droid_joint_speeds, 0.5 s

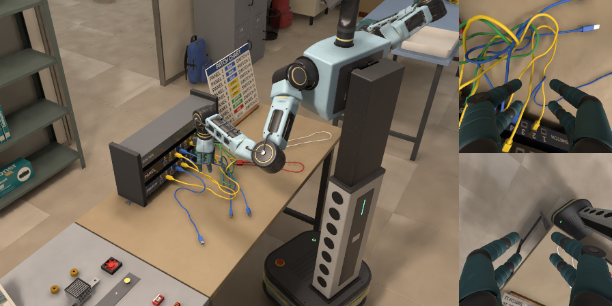R joints 33 120 -60 134 93 -56 -123, 268 -422 230, 0 0 -100, -81 59 0, 44, tips 19 -30 131, 19 30 131, -19 30 131, -19 -30 131. L joints -37 37 34 122 48 -98 -48, 270 451 137, 1 0 -100, -70 71 -1, 39, tips 19 28 131, 19 -27 131, -19 -27 131, -19 28 131. Torso joints 825. Base. Camera -889 1259 1219, 63 -50 -59, -62 -78 0

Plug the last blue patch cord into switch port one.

[0.00, 0.00, 0.00, 0.00, 0.00, 0.00, 0.00, 0.60, 0.000, 0.000, 0.000, 0.000, 0.000, 0.000, 0.000, 0.000, 0.000, 0.000, 0.000, 0.000, -0.09, -0.78, 0.22, 0.11, -0.45, 0.05, 1.25, 0.66, 0.000, 0.000, 0.000, 0.000, 0.000, 0.000, 0.000, 0.000, 0.000, 0.000, 0.000, 0.000, 0.000, 0.000, 0.000, 0.002]
